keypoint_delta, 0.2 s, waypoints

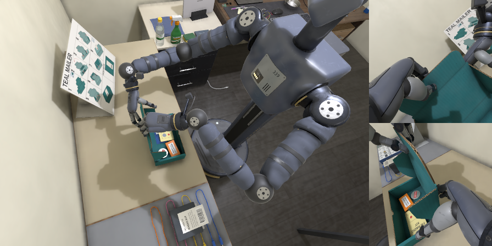R -77 790 408, 69 68 -25, -44 13 -89, 96, tips 15 -10 124, 21 103 125, 4 104 125, -12 104 122, -28 102 103. L -68 679 304, -43 90 2, 90 43 -5, 0, tips 17 -43 123, 20 -56 126, 4 -52 124, -12 -47 120, -27 -49 109. Base. Camera 1747, 11 90 43, 99 -12 0

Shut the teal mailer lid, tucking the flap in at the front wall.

R499501500t500500500i501500499m500500500r500500500l500500500 L513510505474489493476485490t493469482i499525488m501505497r501504498l500499500 B500500500
